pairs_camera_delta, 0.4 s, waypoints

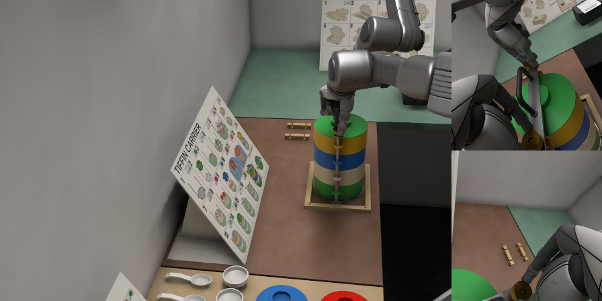R 313 -144 1529, 7 84 53, -45 -45 77, 12, tips 15 30 134, 16 70 135, 7 48 68, -11 47 60. L 275 -56 1393, 7 84 53, 10 52 -85, 12, tips 15 -31 134, 19 -70 136, 7 -49 67, -11 -47 60. Base. Camera 950, -7 -85 -53

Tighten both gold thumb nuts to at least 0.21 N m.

R: position x=-1 y=+0 z=+0 rotation rx=-1.3 ry=-12.8 rz=-7.9 grip=+2 thumb thumb_x=-1 thumb_y=-1 thumb_z=-1 index index_x=+0 index_y=+3 index_z=+0 middle middle_x=+0 middle_y=+0 middle_z=+0 ring ring_x=+0 ring_y=-1 ring_z=+0 | L: position x=+0 y=+1 z=+0 rotation rx=-1.2 ry=-11.9 rz=-7.5 grip=+3 thumb thumb_x=+0 thumb_y=+3 thumb_z=+0 index index_x=+1 index_y=-4 index_z=+0 middle middle_x=+0 middle_y=+1 middle_z=+1 ring ring_x=+0 ring_y=+1 ring_z=+0
